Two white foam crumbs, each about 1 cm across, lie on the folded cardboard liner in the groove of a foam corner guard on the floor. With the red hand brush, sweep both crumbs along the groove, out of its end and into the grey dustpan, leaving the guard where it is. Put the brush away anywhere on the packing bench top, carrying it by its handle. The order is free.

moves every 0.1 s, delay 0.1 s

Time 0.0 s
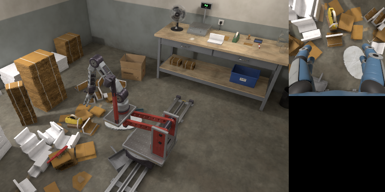C537 R339902750470592525541488591126t518426647i518574647m482574647r482426647e385755722

hold
B500496500
B500485500
B500471500
B500458500
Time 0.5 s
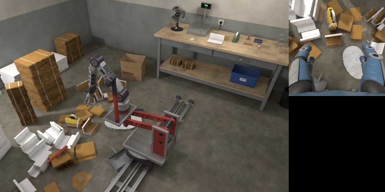C537 R341902753470592526541488591126t518426647i518574647m482574647r482426647e386755724

B500448500
B500442499
B500440499
B500443500
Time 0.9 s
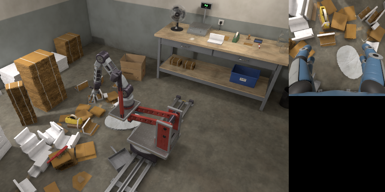C537 R352902773471592526541488590126t518426647i518574647m482574647r482426647e397755743

B500449500
B500459500
B500472500
B500486500
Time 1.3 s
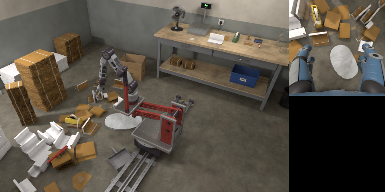C537 R363902792470592525541488590126t518426647i518574647m482574647r482426647e409755762

hold
hold
hold
hold
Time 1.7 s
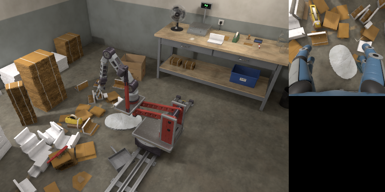C537 R364902793470592525541488591126t518426647i518574647m482574647r482426647e410755765

hold
R500501500
R500505500e501505500
R501512500e503513499
R501520499e503520499
R501525499e500525499
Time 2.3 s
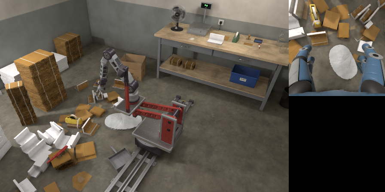C537 R364905793471592525541488590126t518426647i518574647m482574647r482426647e411758765

R501525500e500525500
R500523500e502523499
R500521500e504522498
R500520500e505522498
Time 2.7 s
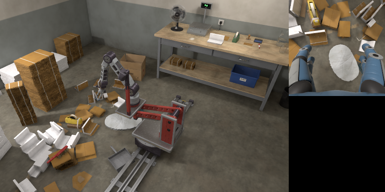C537 R364916793471592525541488590126t518426647i518574647m482574647r482426647e411769765

R500520500e505522498
R499518500e506521497
R498512501e509516496
hold
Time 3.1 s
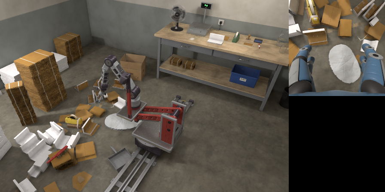C537 R364925793471592525541488590126t518426647i518574647m482574647r482426647e413778764

hold
hold
hold
R497503498501497500500t500501500
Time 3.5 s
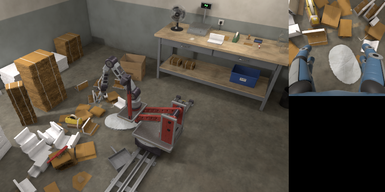C537 R364926793470592526541488590126t518426647i518574647m482574647r482426647e415780763

R492506496502494499500t500503501i500495502m500495502r500505502
R486511493504489499500t500515504i500478506m500478506r500522506
R482514490505485499500t500502500i500498500m500498500r500502500
R479517487505483499500t500501499i500500498m500500498r500500498
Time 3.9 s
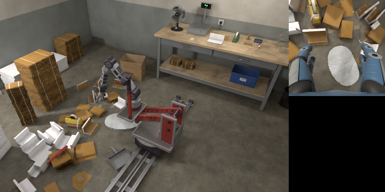C537 R360928792469592526532485593122t518431648i518568649m482568649r482432649e411783763

R478517484505482500500t500497497
R478517482505482500500t500501499i500501498m500501498r500499498
R479518480504482500500t500504499i500498499m500498499r500502499
R479518478503482501500t500504500i500496500m500496500r500504500
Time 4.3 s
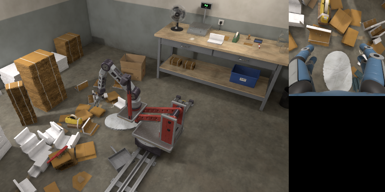C537 R351936785464590524506477597119t518433647i518567647m482567647r482433647e402790761

R480518476503482501500t500505500i500496500m500496500r500504500
R481519474502482501500i500496500m500496500r500504500
R482519473502482502500t500505502i500491502m500491502r500509502
R484519471501482502500t500498500i500500499m500500499r500500499
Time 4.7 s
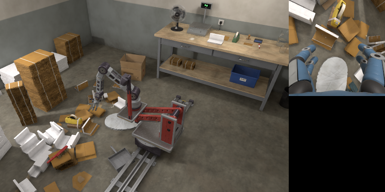C537 R342944774457589517480472594109t518438647i518563647m482563647r482437647e393797757

R485520469500482502500t500501499i500499499m500499499r500501499
R488520467500482501500t500501499i500499499m500499499r500501499
R490520465500482501500t500504500i500496500m500496500r500504500
R492521464499481502500t500504500i500495500m500495500r500505500
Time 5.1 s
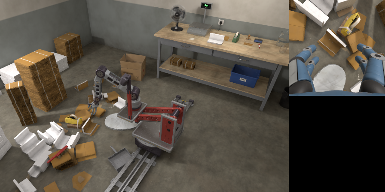C537 R335952760452588506456470585104t518440647i518560647m482560647r482440647e386805753

R494521463498481502500t500505500i500495500m500495500r500505500
R496521462498482501500i500496500m500496500r500504500
R499521461498482501500i500495500m500495500r500505500
R502521461497482501500t500502500
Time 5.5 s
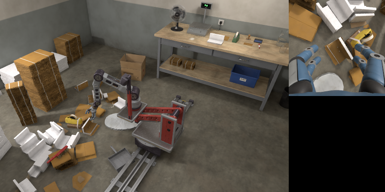C537 R332961743451587491435470570094t518445647i518554647m482554647r482446647e380814747

R505520460496482500500t500503500i500495500m500495500r500505500
R508520460496482500500t500504500
R510520460496482500500t500504500i500495500m500495500r500504500
R514521461495482499500t500504500r500504500
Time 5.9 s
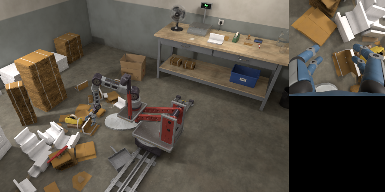C537 R334970725455586475419472551086t518448647i518549647m482549647r482451647e375823741

R517520461495482499500t500504500i500496500m500496500r500505500
R519519462495482498500t500504500i500497500m500497500
R522519464495482498500t500503500i500496500m500496500r500504500
R525519465495482498500t500503500i500496500m500496500r500503500
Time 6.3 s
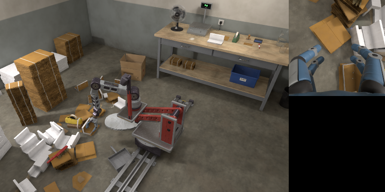C537 R342979707466584458407476529077t518453647i518545647m482545647r482455647e372832734

R527519466494483497500t500503500i500495500m500495500r500504500
R530518468494483496500t500504500r500504500
R532517471494483496500t500505500i500496500m500496500r500505500
R534516472494483496500t500505500i500497500m500497500
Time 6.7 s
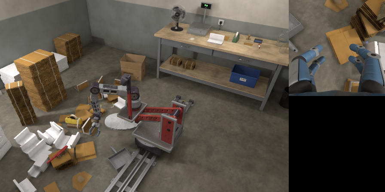C537 R354987692482581445402482505068t518456647i518540647m482540647r482459647e370842727

R535516474495483496500t500505500
R538515477495483495500t500507500i500490499m500490499r500510499
R540514480495483494500t500512498i500481496m500481496r500519496
R540514483495483494500t500502500i500498500m500498500r500502500
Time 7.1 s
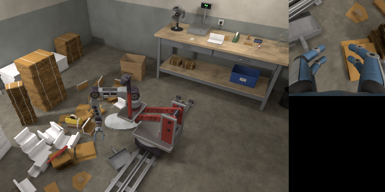C537 R370994680503577437403487480058t518463647i518536647m482536647r482464647e369851720

R541513485495483494500t500497500i500507501m500507501r500493501
R543512488495483493500
R543511490495483493500
R542510493496484493500
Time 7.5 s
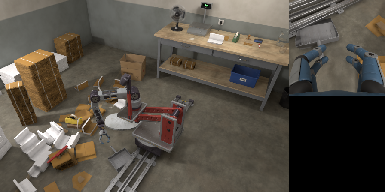C537 R389999674527571435410494457054t518465646i518535647m482535647r482466647e369861713

R540509496496485493500t500499500
R531507499497488494500
R521504500498492496500
R510502500
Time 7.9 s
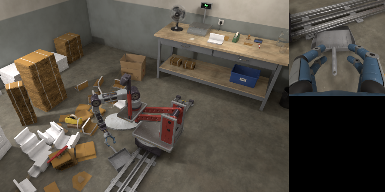C537 R407999672547564439421499438058t518463646i518537647m482537647r482464647e371869708

hold
hold
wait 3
R499500499
hold
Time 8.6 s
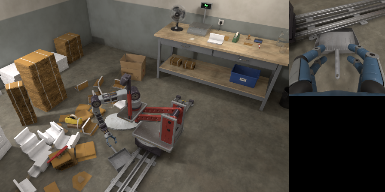C537 R409999672550563440423500436058t518463646i518537647m482537647r482464647e371871707

hold
hold
R502506498t500502500i500497500m500497500r500503500
R503515496t500507499i500490498m500490498r500510498
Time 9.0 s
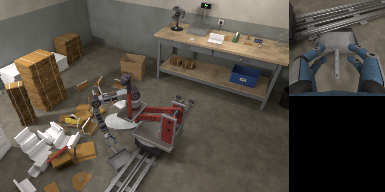C537 R409999671550563440423500436058t518463646i518537647m482537647r482464647e371871707

R506527493t500503500i500497500m500497500r500503500
R507536490t500504500i500496500m500496500r500503500
R508539490t500503500i500496500m500496500r500504500
R506538492t500511498i500483496m500483496r500517496
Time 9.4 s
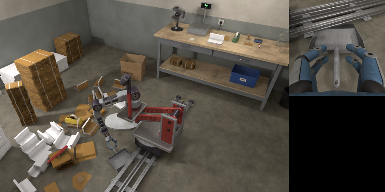C537 R412999668550563441423500436048t518468646i518531646m482531646r482469646e373881704

R503534495t500501500i500499500m500499500r500502500
R501528498t500502501i500499501m500499501r500500501
R500519500t500502500i500498500m500498500r500503500
R500512501t500509498i500488497m500488497r500512497
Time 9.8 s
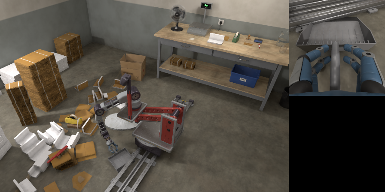C537 R413999666550563440423500436037t518473646i518526646m482526646r482474646e377896702

R500506501t500514496i500480494m500480494r500520494
Rt500498501i500505502m500505502r500495502
Rt500494502
Rt500495502i500507503m500507504r500494504
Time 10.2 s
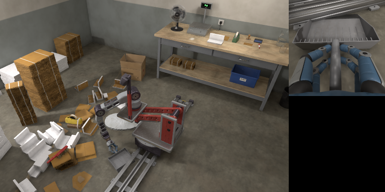C537 R413999666550563440423500436023t518478645i518517645m482516644r482484644e378899702

Ri500502501m500498501r500502501
Ri500501500m500496500
Ri500501500m500495500r500505500
Rm500495500r500505500
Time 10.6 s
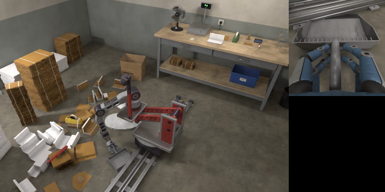C537 R413999666550563440423500436033t518475647i518523646m482519646r482482646e378899702

Rr500505500
Rm500495500r500505500
Rm500495500r500505500
Rm500495500r500505500
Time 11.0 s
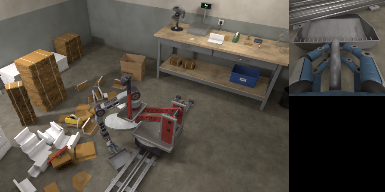C537 R413999666550563440423500436033t518475647i518524646m482514647r482487647e378899702

Rm500495500r500505500
Rm500495500r500505500
Rm500495500r500505500
Rt500501500i500499500m500499500r500501500
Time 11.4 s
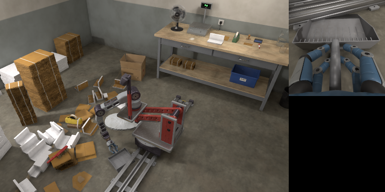C537 R413999666550563440423500436033t518475647i518524646m482508647r482493647e378899702

Rt500513496i500482494m500484491r500517491
Rt500501500i500499500m500498499r500503499
Rt500502500i500499501m500497500
Rt500502500i500499501m500494498r500506498
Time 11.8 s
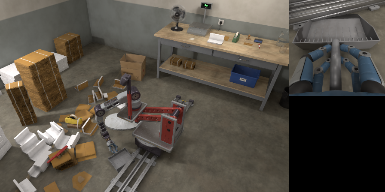C537 R413999666550563440423500436022t518479646i518517645m482507646r482494647e378899702

Rt500516494i500478491m500477487r500523486
Rt500527487i500463479m500464474r500537473
Rt500529485i500464477m500461470r500540469
Rm500461470
Ri500465478
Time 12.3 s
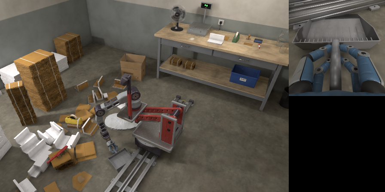C537 R413999666550563440423500436015t518482645i518513644m482505645r482496645e378899702

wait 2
R498500501
R497500502
R495500504
R494500505
R493500506
R492499508
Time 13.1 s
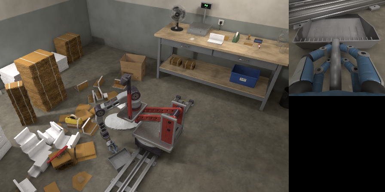C537 R413999667550563441423500436016t519482645i518513644m482505645r482496645e378899703

R492499507
hold
hold
hold
R493499501500499500500
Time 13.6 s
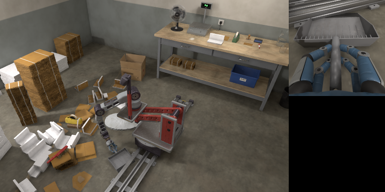C537 R412999668550563441423500436016t519482645i518513645m482505645r482496645e378899704

R492499500500498500500
R490499499500498500500
R489499498499498500500
R488499497499498500500
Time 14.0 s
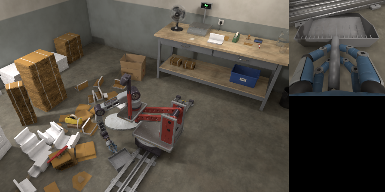C537 R411999668552563442425500434015t519480646i518511644m482505645r482496645e378899704

R487499496500498500500
R486499496500498501500
R485499495500498501500
R484499493500498501500
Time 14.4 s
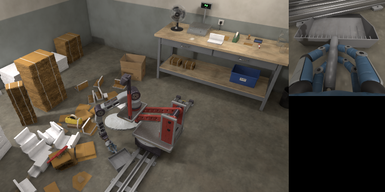C537 R410999667554563444428501431015t520477647i518508643m482504645r482495646e378900703

R500500500500500500500
Rt499535483i500472480m500464472r500542469
R499500500
Rt499532485i500468479
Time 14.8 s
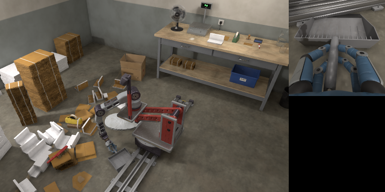C537 R411999667555563444428501430015t519478646i518509643m482503645r482494646e378900703

hold
hold
R500500500
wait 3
R500500500
hold
Rm500464472r500540469
Rm500465472r500539469
Rt499530486i500469479m500467473r500537471
Rt500515495i500483492m500484489r500518489
Rt500499500i500499500m500503500r500496501
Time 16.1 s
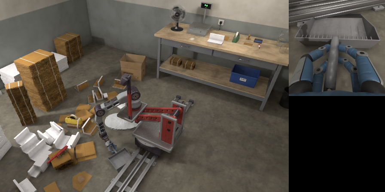C537 R411999667555563445429501430015t519478646i518509643m482504645r482495645e378900703

Ri500500501m500503500r500495501
Ri500501500m500504501r500495501
Rt500500499m500503500r500496500
Rt500499500i500501499
